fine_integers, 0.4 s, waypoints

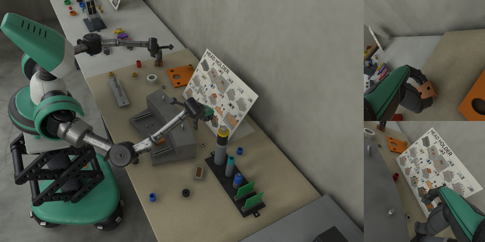R 632 -402 167, -1 0 -100, 82 57 -1, 52, tips 15 13 124, 23 81 125, 7 81 125, -10 41 66, -21 39 59. L 719 277 22, 0 0 -100, -47 -88 0, 34, tips 15 -22 124, 23 -71 125, 6 -71 125, -10 -43 56, -22 -41 51. Base. Camera 166 -1176 1168, 30 61 -74, 90 -44 -1
63158,-40184,16728,-14460,-27797,55,5228,1545,1336,12433,2335,8060,12545,663,8067,12544,-987,4064,6578,-2133,3909,5932,71882,27738,2233,30445,-7608,18,3399,1545,-2194,12438,2314,-7088,12543,553,-7099,12526,-971,-4306,5567,-2177,-4146,5113,0,0,0

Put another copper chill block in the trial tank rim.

63114,-40204,16765,-14463,-27802,47,5244,1541,1363,12432,2332,8054,12548,662,8139,12542,-990,4068,6595,-2107,3910,5932,71187,26573,5487,30125,-8796,8,1883,1839,-5311,11434,2142,-5373,12050,531,-5614,12011,-981,-4360,5534,-2143,-4146,5117,3,0,-1
